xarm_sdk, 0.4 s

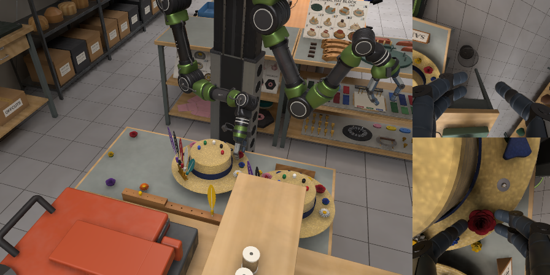R 266 215 81, 0 1 -100, -99 -17 0, 38, tips 0 -28 145, 12 27 146, -12 26 146. L 85 691 411, 1 26 -97, -40 89 23, 40, tips 0 29 146, 12 -28 146, -12 -28 146. Base. Camera 1324 677 1086, -67 -40 -62, -51 86 -1
right.set_servo_cartesian([266.1, 215.4, 81.0, 180.0, 0.3, -80.2])
right.set_gripper_position(253)
right.move_thumb(0.0, -27.9, 145.3)
right.move_index(11.5, 27.3, 146.2)
right.move_middle(-11.5, 26.2, 146.5)
left.set_servo_cartesian([85.0, 691.4, 410.5, 166.5, 6.4, -157.1])
left.set_gripper_position(267)
left.move_thumb(0.0, 28.9, 145.6)
left.move_index(11.5, -27.7, 146.4)
left.move_middle(-11.5, -27.9, 146.4)
base.move(0.0, 0.0, 0.0)

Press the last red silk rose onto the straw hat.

right.set_servo_cartesian([266.1, 215.6, 102.3, 180.0, 0.4, -80.2])
right.set_gripper_position(343)
right.move_thumb(0.0, -34.9, 145.3)
right.move_index(11.5, 33.3, 146.2)
right.move_middle(-11.5, 33.2, 146.5)
left.set_servo_cartesian([84.8, 691.4, 410.7, 166.5, 6.4, -157.1])
left.set_gripper_position(266)
left.move_thumb(0.0, 28.7, 145.8)
left.move_index(11.5, -28.0, 146.4)
left.move_middle(-11.5, -28.2, 146.5)
base.move(0.1, 0.0, 0.0)
